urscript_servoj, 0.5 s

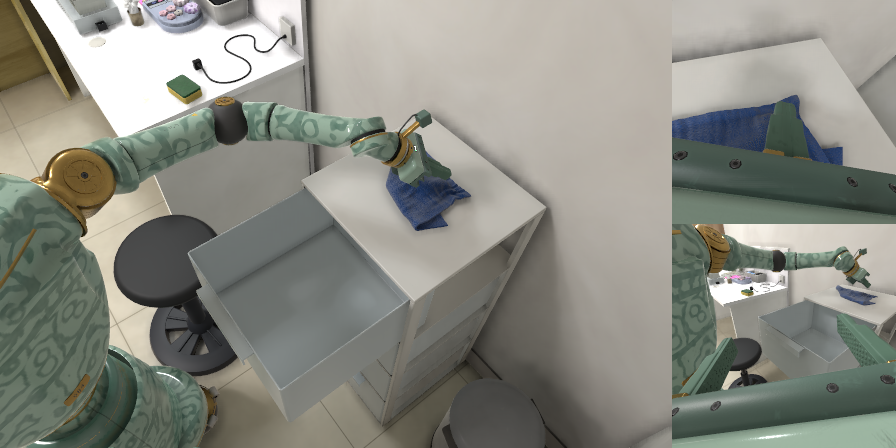R joints 60 34 -35 102 -74 87 -96, 449 -51 1057, -34 94 -8, 91 35 22, 110. L joints 61 72 -41 72 -146 53 20, 631 674 946, 71 41 -58, 49 -87 -2, 0. Torso joints 234. Camera 716 -85 1738, -24 55 -80, 91 41 0
servoj([1.0387, 0.5886, -0.6079, 1.7848, -1.2913, 1.5221, -1.6672]) # right
rq_move(0) # right
servoj([1.0653, 1.2540, -0.7189, 1.2565, -2.5512, 0.9276, 0.3473]) # left
rq_move(255) # left
set_torso([0.234])

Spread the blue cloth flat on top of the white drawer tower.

servoj([1.1158, 1.2152, -0.7330, 1.1627, -2.4495, 0.9398, 0.1782]) # left
rq_move(162) # left
